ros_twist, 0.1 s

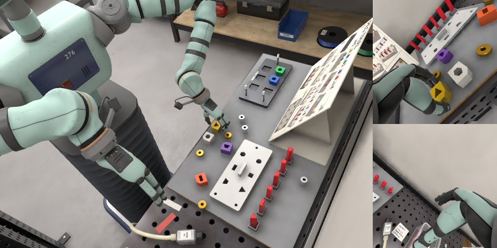R 525 -111 367, 0 0 -100, 100 0 0, 81, tips 13 -10 103, 18 89 104, 3 89 105. L 380 269 39, 0 0 -100, -100 -10 0, 45, tips 13 -11 105, 18 -68 105, 3 -69 105. Base. Camera 823 -190 866, -51 38 -78, 75 64 -18

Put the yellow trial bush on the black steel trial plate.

right_twist: {linear: {x: 0.000, y: 0.000, z: 0.000}, angular: {x: 0.00, y: 0.00, z: 0.00}}
right_gripper: {position: 0.081}
right_thumb: {thumb_x: 0.000, thumb_y: 0.000, thumb_z: 0.000}
right_index: {index_x: 0.000, index_y: 0.000, index_z: 0.000}
right_middle: {middle_x: 0.000, middle_y: 0.000, middle_z: 0.000}
left_twist: {linear: {x: 0.000, y: 0.000, z: 0.000}, angular: {x: 0.00, y: 0.00, z: 0.00}}
left_gripper: {position: 0.041}
left_thumb: {thumb_x: 0.000, thumb_y: 0.000, thumb_z: 0.000}
left_index: {index_x: 0.000, index_y: 0.014, index_z: -0.005}
left_middle: {middle_x: 0.000, middle_y: 0.000, middle_z: 0.000}
cmd_vel: {linear: {x: 0.000, y: 0.000}, angular: {z: 0.00}}
